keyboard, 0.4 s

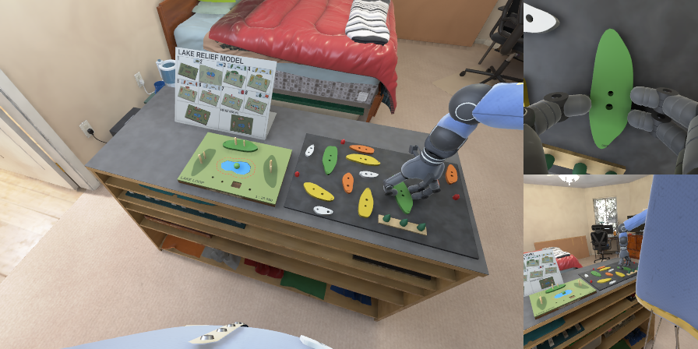R 476 699 474, 0 100 0, 100 0 -1, 43, tips 0 -34 160, 15 31 160, -15 31 160. Base. Camera 716, 0 78 63, 100 1 0

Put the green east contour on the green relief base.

> a6 r36 w1 e8 x15 thumb 0 2 -2 index 0 -3 -1 middle 0 -1 -1
